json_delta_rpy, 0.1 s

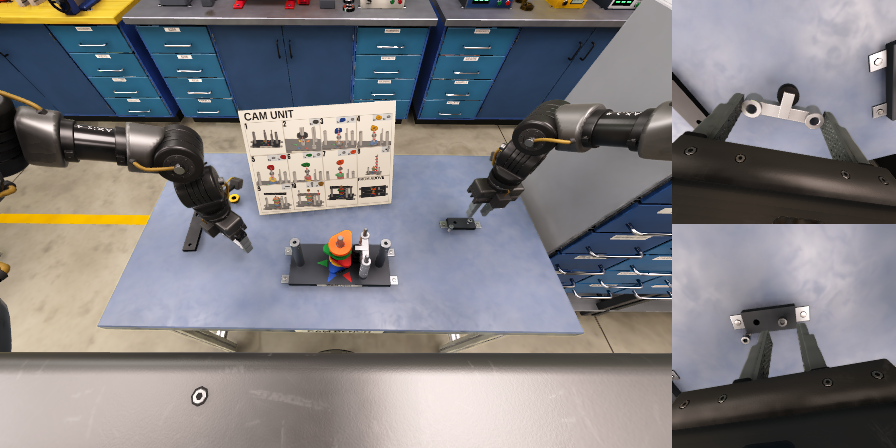R 549 -403 921, 0 0 -100, 9 -100 0, 31. L 464 273 918, 0 0 -100, -58 -81 0, 93. Base. Head 0 57. Camera 120 0 1525, 54 0 -84, 0 -100 0

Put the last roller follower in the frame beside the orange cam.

{"left": {"position": {"x": -1.1, "y": -9.7, "z": 9.5}, "rotation": {"roll": 0.0, "pitch": 0.0, "yaw": 4.4}, "grip": 0.74}}
